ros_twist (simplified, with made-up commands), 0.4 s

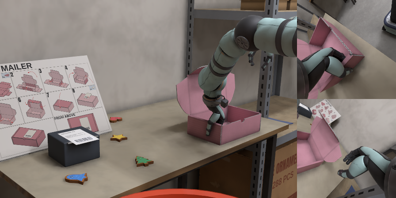R 633 -251 230, 15 17 -97, 89 41 21, 29, tips 13 19 104, 18 60 105, 3 60 105. L 604 71 27, 17 33 -93, -4 94 33, 6, tips 12 -29 103, 18 -47 103, 3 -49 103. Base. Camera -171 1102 471, 70 -67 -25, -69 -73 1

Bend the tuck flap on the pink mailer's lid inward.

right_twist: {linear: {x: 0.001, y: 0.001, z: -0.001}, angular: {x: 0.00, y: 0.00, z: 0.00}}
right_gripper: {position: 0.029}
right_thumb: {thumb_x: 0.000, thumb_y: 0.000, thumb_z: 0.000}
right_index: {index_x: 0.000, index_y: 0.000, index_z: 0.000}
right_middle: {middle_x: 0.000, middle_y: 0.000, middle_z: 0.000}
left_twist: {linear: {x: 0.002, y: 0.002, z: -0.001}, angular: {x: 0.00, y: 0.00, z: 0.00}}
left_gripper: {position: 0.000}
left_thumb: {thumb_x: 0.002, thumb_y: -0.024, thumb_z: -0.014}
left_index: {index_x: 0.000, index_y: 0.014, index_z: -0.009}
left_middle: {middle_x: 0.002, middle_y: 0.006, middle_z: -0.004}
cmd_vel: {linear: {x: 0.000, y: 0.000}, angular: {z: 0.000}}
